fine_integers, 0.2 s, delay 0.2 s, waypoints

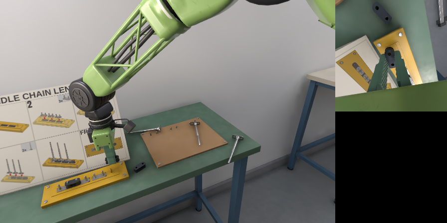R 1024 213 869, -3 1 -100, -73 68 2, 17. Base. Camera 568 488 1299, 55 -69 -47, -81 -58 -8
102444,21329,86881,12429,-28609,-269,1666,0,0,0

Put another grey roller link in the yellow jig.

105694,27766,86059,15226,-27485,37,889,-30,-65,-8
